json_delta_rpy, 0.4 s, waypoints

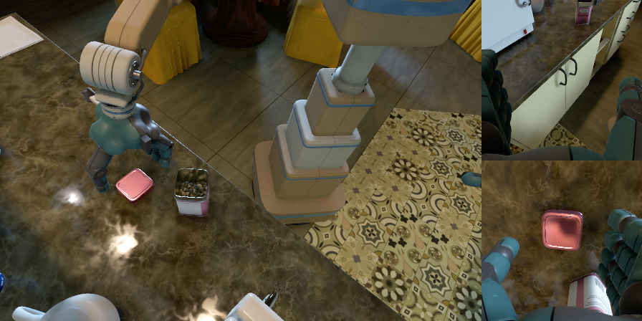R 397 -730 91, 10 -14 -99, -71 69 -16, 119, tips 0 -75 181, 43 70 184, 14 70 184, -14 70 184, -43 70 184. L 634 -1 217, -8 -91 -40, -99 10 -2, 156, tips 0 97 180, 43 -93 183, 14 -93 183, -14 -93 183, -43 -93 183. Camera 749 -543 658, -53 12 -84, 10 99 9

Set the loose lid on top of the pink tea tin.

{"right": {"position": {"x": 7.9, "y": -4.5, "z": -54.6}, "rotation": {"roll": 8.0, "pitch": 6.4, "yaw": -0.9}, "grip": 0.70, "thumb": {"thumb_x": 0.0, "thumb_y": 5.1, "thumb_z": -0.1}, "index": {"index_x": 0.0, "index_y": -7.6, "index_z": 0.0}, "middle": {"middle_x": 0.0, "middle_y": -7.6, "middle_z": 0.0}, "ring": {"ring_x": 0.0, "ring_y": -7.6, "ring_z": 0.0}, "little": {"little_x": 0.0, "little_y": -7.6, "little_z": 0.0}}, "left": {"position": {"x": 1.5, "y": -0.5, "z": -0.6}, "rotation": {"roll": -0.1, "pitch": 0.0, "yaw": 0.0}}}
